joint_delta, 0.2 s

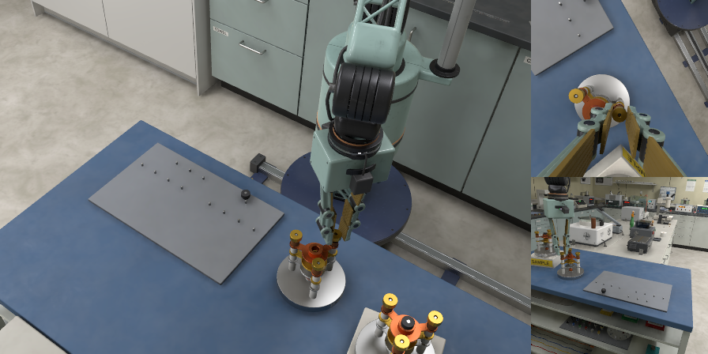R joints -6 31 95 0 54 149, 801 85 1013, 0 0 -100, -60 80 0, 24. Torso joints 27. Base. Camera 1555 172 1939, -65 -21 -73, -34 94 4

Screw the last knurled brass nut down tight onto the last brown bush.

R500501502500497650476 B500500500
